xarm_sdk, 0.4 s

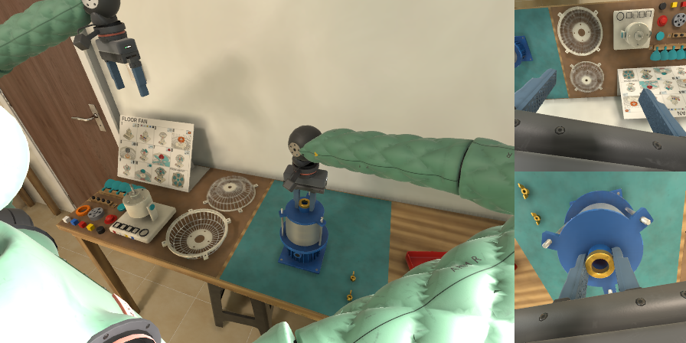R 656 -100 998, 0 0 -100, -21 98 0, 32. L 516 350 1334, 0 0 -100, 8 100 0, 110. Base. Camera 108 -363 1571, 64 49 -59, 56 -82 -8
right.set_servo_cartesian([656.2, -99.6, 997.6, -179.8, -0.2, -168.0])
right.set_gripper_position(244)
left.set_servo_cartesian([516.1, 349.7, 1334.0, -179.9, 0.1, 175.6])
left.set_gripper_position(850)
base.move(0.0, 0.0, 0.0)

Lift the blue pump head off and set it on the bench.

right.set_servo_cartesian([656.8, -99.4, 1032.7, -179.8, -0.2, -168.0])
right.set_gripper_position(160)
left.set_servo_cartesian([516.0, 349.5, 1334.2, -179.9, 0.1, 175.6])
base.move(0.2, 0.0, 0.0)
